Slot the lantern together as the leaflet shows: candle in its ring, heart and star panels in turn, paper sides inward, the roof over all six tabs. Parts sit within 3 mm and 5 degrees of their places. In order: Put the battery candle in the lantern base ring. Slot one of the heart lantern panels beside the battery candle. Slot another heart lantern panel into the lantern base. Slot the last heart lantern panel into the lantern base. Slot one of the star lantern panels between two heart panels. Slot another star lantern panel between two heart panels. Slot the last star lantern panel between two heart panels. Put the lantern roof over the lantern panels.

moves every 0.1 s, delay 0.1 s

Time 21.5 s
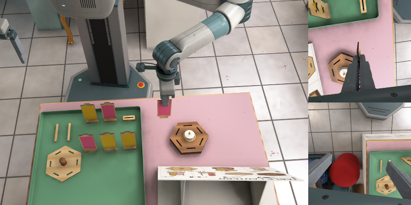C556 R363725454500600500599500489128e287671489 L508762429499600500493500600003e566697492

L551513493e513509520
L543513494e509505515
L531510496
L520508497
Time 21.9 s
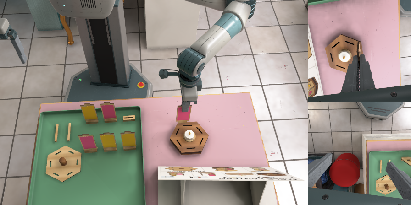C556 R363725454500600500599500489128e287670489 L524766427499600500493500600003e570700499

L510504499
hold
L501499501
hold
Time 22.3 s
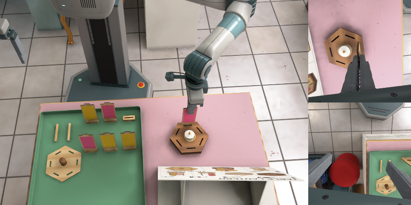C556 R363725454500600500599500489128e287671489 L527768426500600500493500600003e571700500

hold
hold
hold
L498498502
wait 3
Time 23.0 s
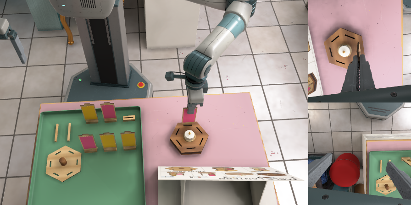C556 R363725454500600500599500489128e287670489 L527768426500600500493500600003e571700500

hold
L499499500
L499500500
L498501500
L499502500
L499502501
L499502501
